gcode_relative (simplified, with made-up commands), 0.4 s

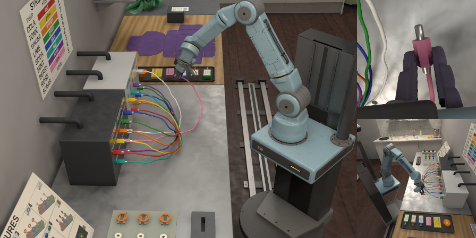R 215 -537 127, 8 -41 -91, -98 -19 0, 16. Base. Camera 1356 788 1128, -53 -62 -58, -74 67 -3

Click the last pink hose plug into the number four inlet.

G91 G1 X60.3 Y-14.9 Z17.5 A0.1 B-0.2 C16.0 S0.0
